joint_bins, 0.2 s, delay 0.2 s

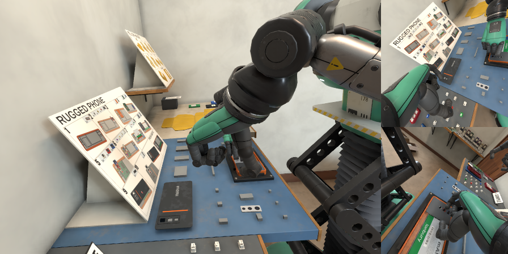R joints 15 37 -35 120 68 -79 -43, 305 -55 32, -10 2 -100, -2 100 2, 19, tips 17 23 107, 17 71 108, 6 44 74, -10 40 66, -21 39 60. L joints 12 52 -4 126 72 -79 -3, 402 201 164, -11 -11 -99, -75 66 1, 36, tips 15 -12 112, 15 -82 113, 7 -43 74, -10 -40 66, -22 -40 59. Torso joints 285. Base. Camera 446 508 349, 3 -95 -32, -100 0 -8

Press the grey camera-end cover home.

128 132 125 136 116 125 133 95 128 128 128 128 128 128 128 128 128 128 128 128 128 128 128 128 128 128 128 128 128 128 96 128 128 128 128 128 128 128 128 128 128 128 128 128 128 128 128 128 128 128
